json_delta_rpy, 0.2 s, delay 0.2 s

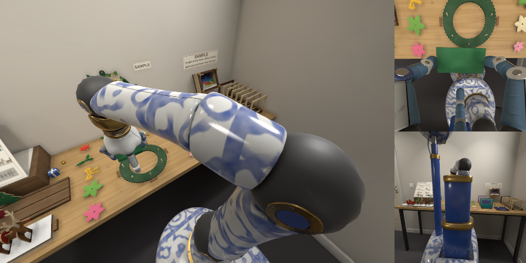R 368 87 237, 24 -1 -97, -53 -84 -12, 85, tips 0 -53 147, 46 28 147, -39 23 146. Base. Head -38 42. Camera 5 99 613, 59 -46 -67, -61 -79 0

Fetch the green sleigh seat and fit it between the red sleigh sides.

{"arm": {"grip": 0.49, "index": {"index_x": 1.7, "index_y": 1.0, "index_z": 0.0}, "middle": {"middle_x": -1.8, "middle_y": 0.3, "middle_z": 0.0}}, "base": {"forward": 5.9, "left": 54.2, "turn_left": 0.0}}
